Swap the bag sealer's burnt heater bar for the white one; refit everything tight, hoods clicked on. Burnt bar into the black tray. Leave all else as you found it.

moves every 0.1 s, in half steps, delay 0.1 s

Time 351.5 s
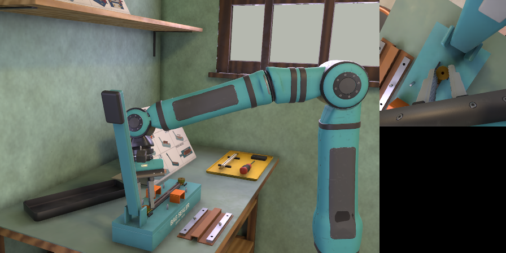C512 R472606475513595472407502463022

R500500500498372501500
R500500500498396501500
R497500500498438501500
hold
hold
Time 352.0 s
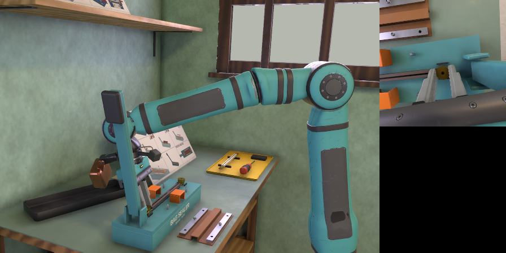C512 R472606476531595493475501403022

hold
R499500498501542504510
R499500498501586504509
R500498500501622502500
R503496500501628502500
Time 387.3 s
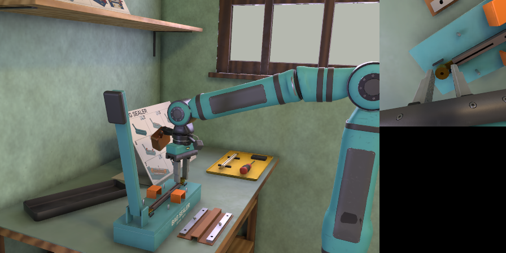C512 R494607534500600500430500429031

R502498499500630500500
R502498499500632500500
R502498499500632500500
R502498499500632500500
R502498499500630500500
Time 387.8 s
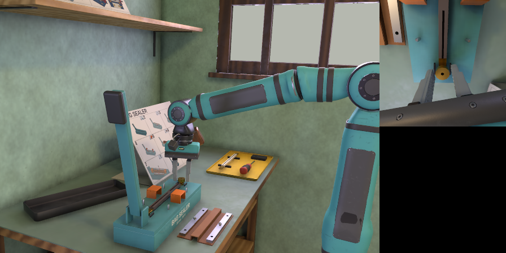C512 R495607534500600500402500522031

R502498499500630500500
R502498499500630500500
R502496499499632498500
R500496500499612498500
R501498502500570500500
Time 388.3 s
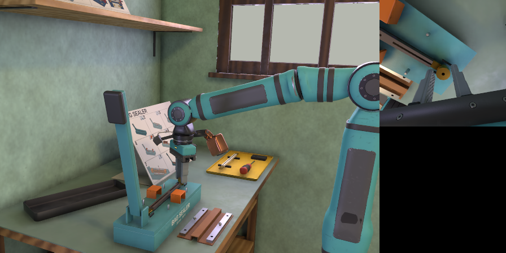C512 R495607533500600501456499590031

R503498500500528500500
hold
R502498499
hold
hold
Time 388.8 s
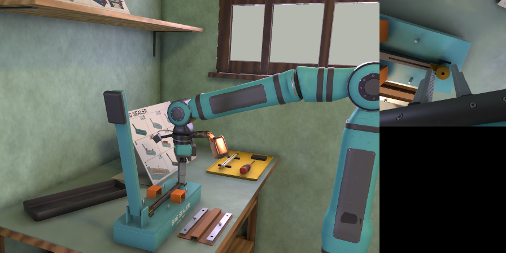C512 R495607534500600500486500599031

R502498499500456500469
R502498499500410500500
R502498499500376500500
R502498499500368500500
R502498499500368500500
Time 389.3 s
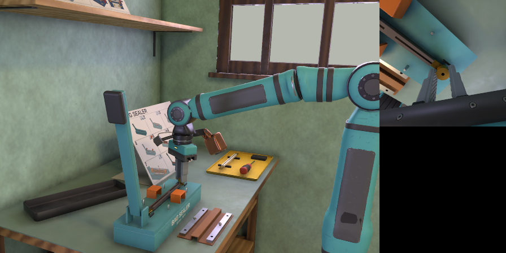C512 R494607534500600500438500579022

R502498499500368500500
R500498500500370500500
R500498500500370500500
R500498500500368500500
R500498500501368502500
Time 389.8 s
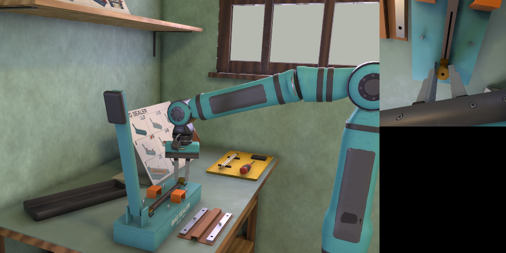C512 R495607533500600500400500490022

R500498500501368502500
R500498500501370502500
R498498501501368502500
R498498501500368500500
R497498500500368500500
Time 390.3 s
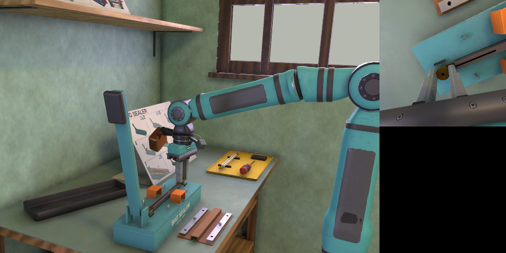C512 R495607534500600500456500410022

R497498500500370500500
R499498498500370503500
R499498498498368501500
R499498498498368501500
R499498498498368501500
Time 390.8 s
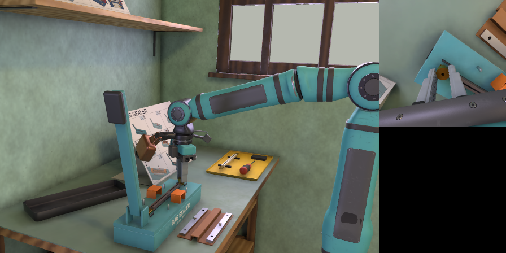C512 R495607534501600501552500415022

R498498497498370501500
R498498497498370501500
R498498497499368498500
R499498496499368498500
R500498497499368498500
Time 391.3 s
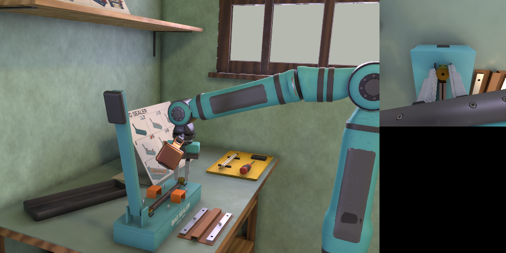C512 R495607534500600501600500498022

R500498497499370498500
R500498497499370498500
R500498497500400500500
R500498497500444500500
hold
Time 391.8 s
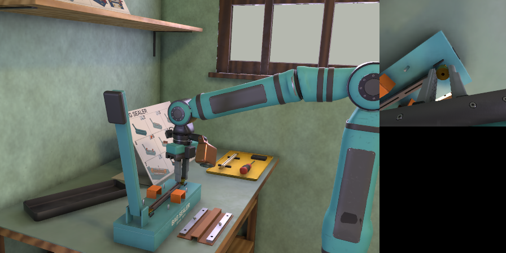C512 R494607534500600500563500578022

hold
hold
R500498497500546500510
R500498497500590500509
R500498497500624500500
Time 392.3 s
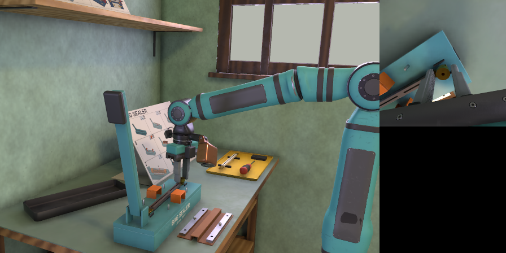C512 R494607534500600500569500572032

R502498499500632500500
R503498500500632500500
R503498500498632501500
R503498500500632503500
R502498499500632503500
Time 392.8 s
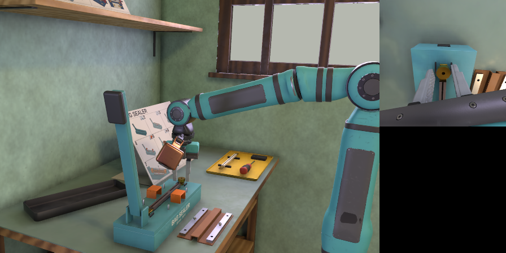C512 R494607534500600500598500480031

R502498499501630502500
R502498499500630500500
R502498499500630500500
R502498499500632500500
R502498499501632502500
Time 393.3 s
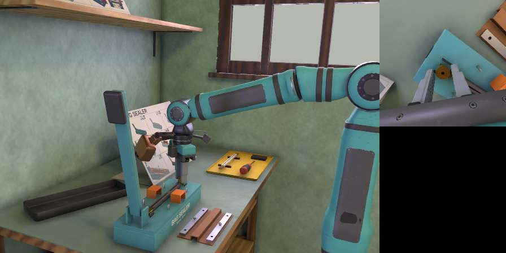C512 R494607534501600500545500411031

R502498499501632502500
R502498499501630502500
R502498499500630500500
R502498499500630500500
R502498499500632500500
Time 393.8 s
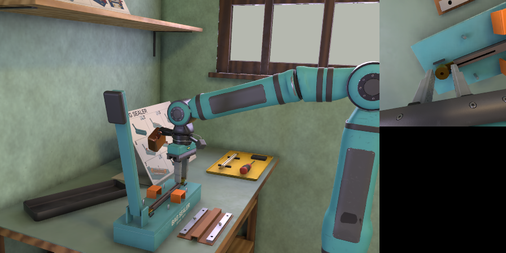C512 R494607534500600500440500420031

R502498499500632500500
R502498499500632500500
R503498500502630499500
R503498500502630499500
R502498499500630500500
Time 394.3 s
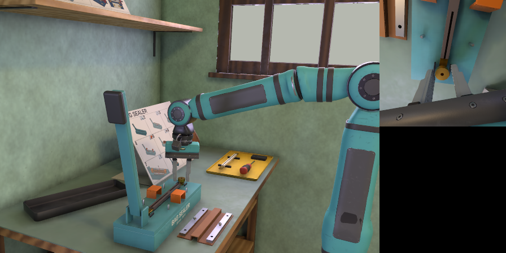C512 R494607534500600500400500507031

R502498499500632500500
R502496499500632500500
R502496499500632500500
R502498499500630500500
R502498499498598501500
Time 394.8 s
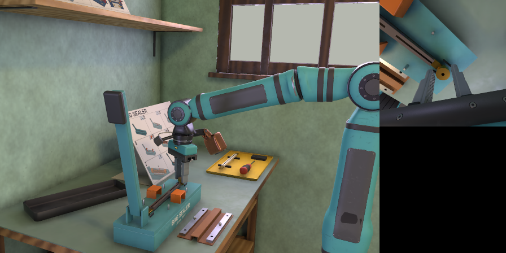C512 R494607534500600501453499588031

R503498500497556500500
hold
hold
R500498500500498500500
R502498499500496500469
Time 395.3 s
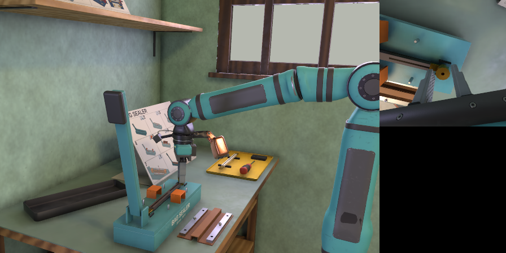C512 R495607534500600500486500599031

R502498499501466502500
R502498499501424502500
R502498499503388500500
R502498499502372499500
R502498499502368499500
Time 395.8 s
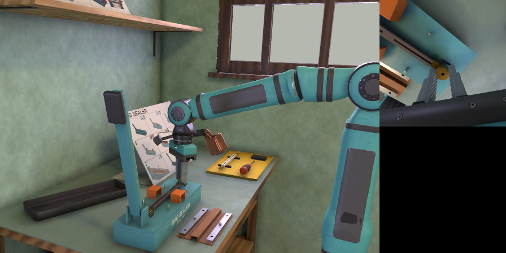C512 R494607534500600500452500588022

R502498499502368499500
R502498499500368500500
R502498499500370500500
R502500499500370500500
R502498499501370502500
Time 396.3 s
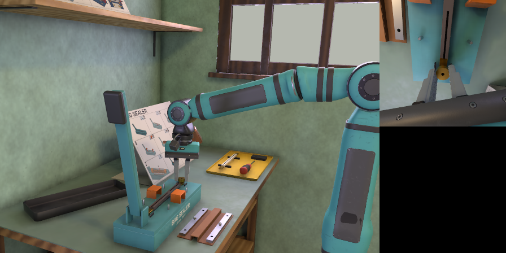C512 R495607534500600500400500496022

R500498500500368500500
R500498500500368500500
R500500500500368500500
R500498500501368502500
R500498500501368502500
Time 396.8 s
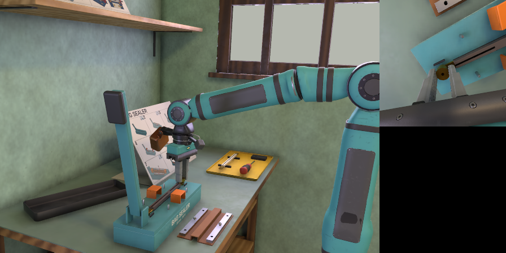C512 R495607534501600500450501413022

R500498500500368500500
R499498498500370500500
R499498498500370500500
R499498498500370500500
R499498498500368500500
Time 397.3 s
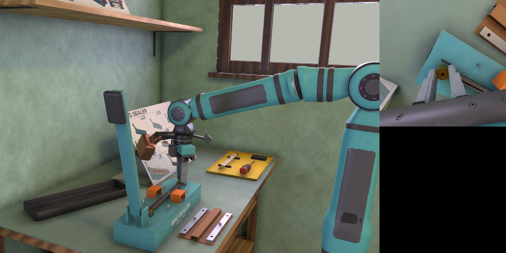C512 R495607534500600501546501411022

R500498497500368500500
R500498497500368500500
R500498497499368498500
R500498497499368498500
R500498497499370498500
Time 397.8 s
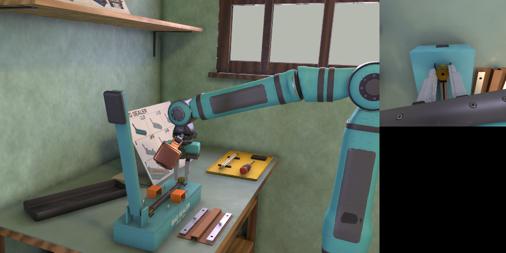C512 R495607534500600501600500493022

R500498497499370498500
R500498497500370497500
R500498497502388499500
R502500496502430499500
hold
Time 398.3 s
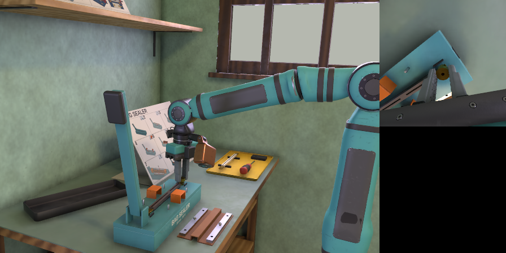C512 R494607534499600500565500576022

hold
hold
R503500498500546500510
R503500498500594500509
R502498499500630500500
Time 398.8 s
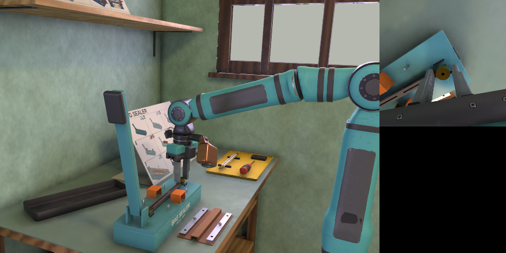C512 R495607534500600501563500577032

R502496499498636501500
R500498500498636501500
R502498499498636501500
R502498499498636501500
R502498499501636502500
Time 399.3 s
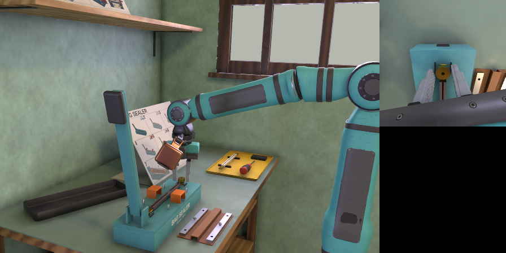C512 R494607534500600500597500477031

R503498500501634502500
R502498499501634502500
R503498500501634502500
R502498499501636502500
R502498499501636502500
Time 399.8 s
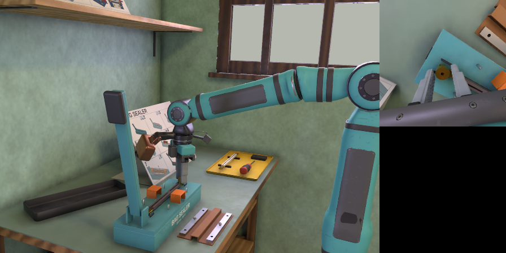C512 R495607534500600500530500405031

R502498499501636502500
R502498499501636502500
R502498499501636502500
R502498499500634500500
R502498499500634500500
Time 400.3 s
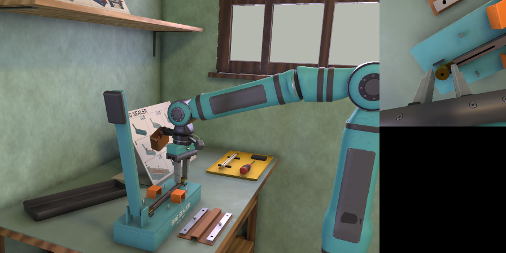C512 R495607534500600501432500426031

R502498499500624500500
R502498499500586500500
hold
R502498499500510500500
hold
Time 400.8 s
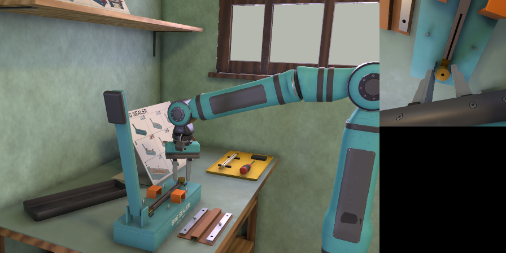C512 R495607534500600500401500486031

hold
R501496502500452500469
R502496503500408500500
R502496503500372500500
R501498502501366502500
R501498502501362502500
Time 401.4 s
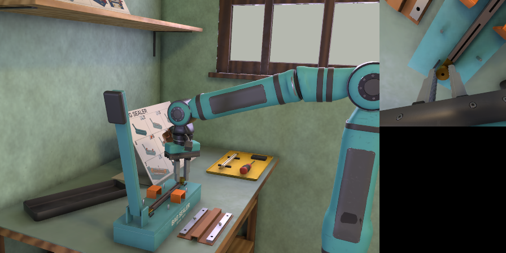C512 R495607534500600500411500455022

R501498502500364500500
R501498502500364500500
R501498502500364500500
R500498500500364500500
R500498500500364500500
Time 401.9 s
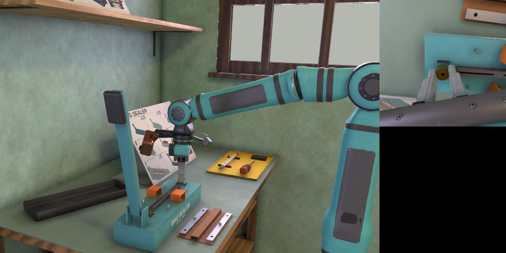C512 R495607534500600500504500400022

R502498499500364500500
R502498499500364500500
R502498499500364500500
R502498499502364499500
R502498499502364499500
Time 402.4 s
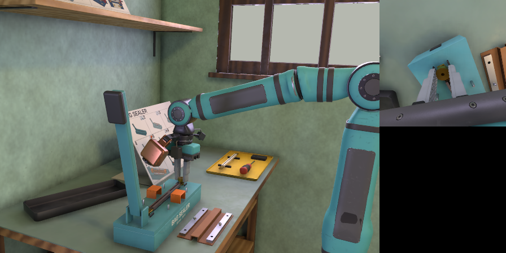C512 R495607534500600500588500453022

R502498499502364499500
R503498500500364500500
R503498500500364500500
R503498500500376497500
R502498499502416499500
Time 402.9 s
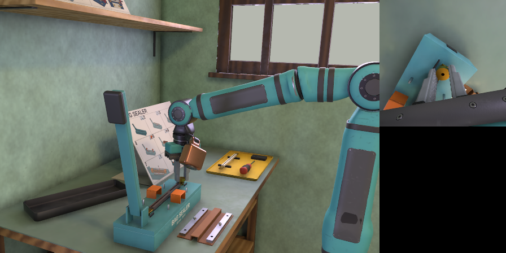C512 R495607534499600500590500544022

R502498499502460499500
hold
hold
hold
R503494500
R503492500
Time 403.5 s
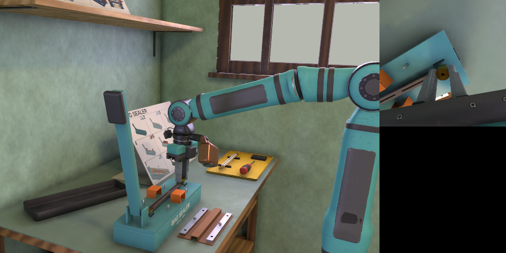C512 R495607534500600501560500580022

hold
R502494499
R502496499
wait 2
R500494500
R496490501
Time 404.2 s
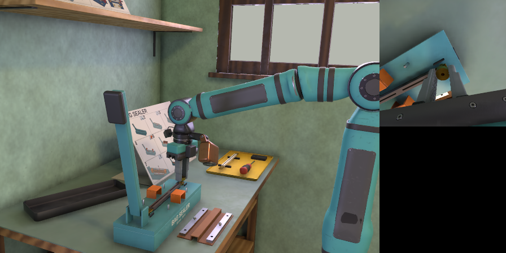C512 R495606534500600501560500580022

R480490507
R464494511
R451510514
R453522513
R467526508
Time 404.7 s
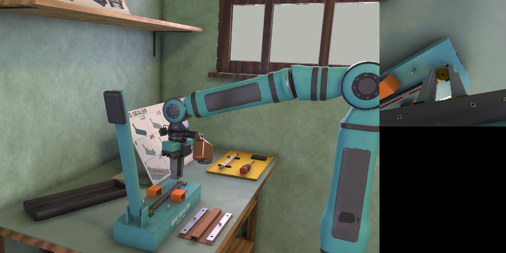C512 R489606535500600500560500580022

R483520504
hold
hold
R503500500
hold
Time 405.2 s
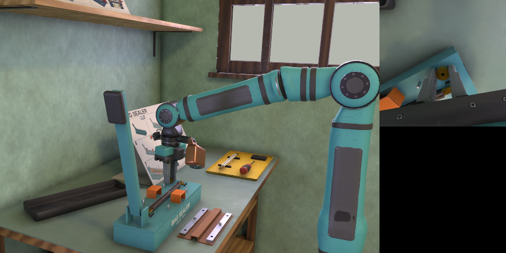C512 R485610537500600501560500580022

hold
R502498499500500500511
hold
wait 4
R502486499
R503474498500502500500
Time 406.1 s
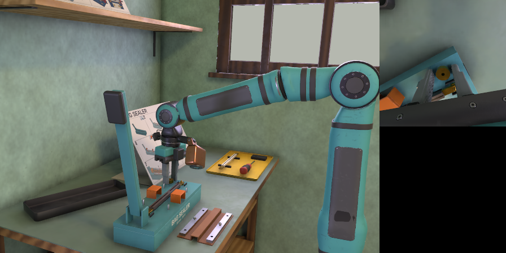C512 R485610537500600501560500580033

R504458488500516500500
R504452478500536500500
R506456459500564500500
R507468444500588500500
R509478433498606501500
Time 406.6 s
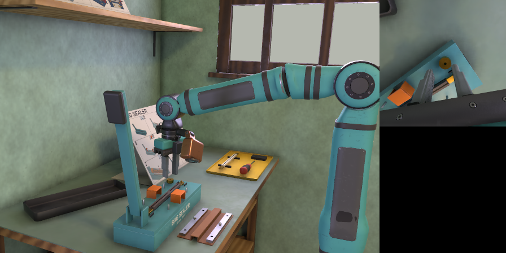C512 R485603534500600501570500572033

R510482430498612501500
R511482432498612501500
R510484434498606501500
R508486448500584503500
R505490462500560503500
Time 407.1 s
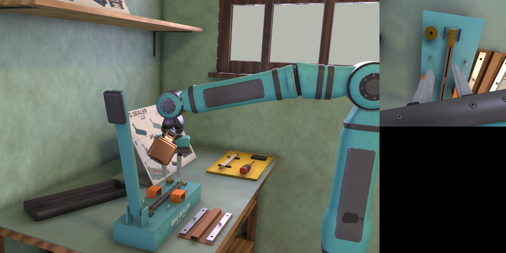C512 R487598519500600501600500492033

R503494481500532500500
hold
R502498499
hold
hold
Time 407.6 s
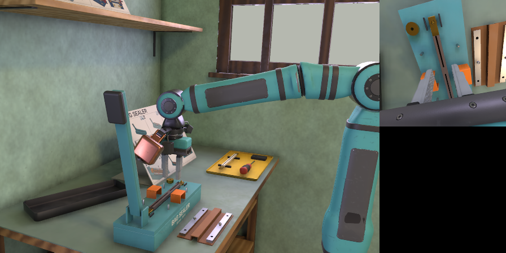C512 R487598514501600501594500465033

hold
R502516499500500503495
R502534499
R502552499
R502556499
R500546500
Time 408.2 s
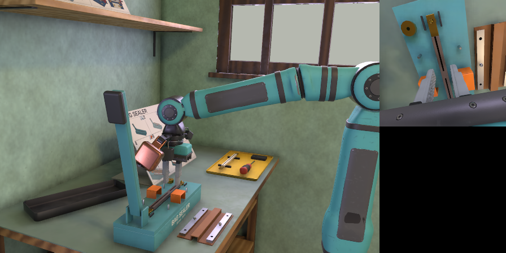C512 R487604514499600500594501465028

R503530500500500500500
R503514500
hold
hold
hold
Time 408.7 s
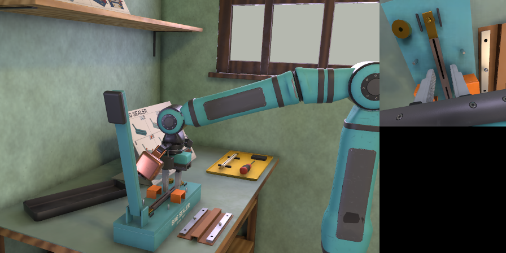C512 R487610514500600500594500465028

R502498499500500500472
hold
hold
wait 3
R503492500
R503486500
